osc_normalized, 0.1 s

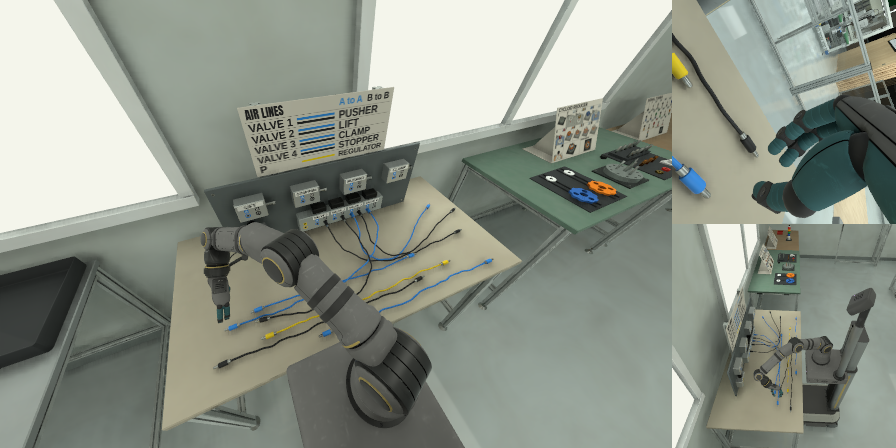R 390 321 114, -9 32 -94, -99 2 10, 24, tips 13 21 104, 20 58 105, 5 57 105. Base. Camera 14 128 759, 64 -28 -72, -40 -92 0

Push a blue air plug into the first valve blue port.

[-0.006, -0.004, -0.095, 0.000, 0.000, 0.000, 0.41, 0.000, 0.000, 0.000, 0.000, 0.000, 0.000, 0.000, 0.000, 0.000, 0.000, 0.000, 0.000]
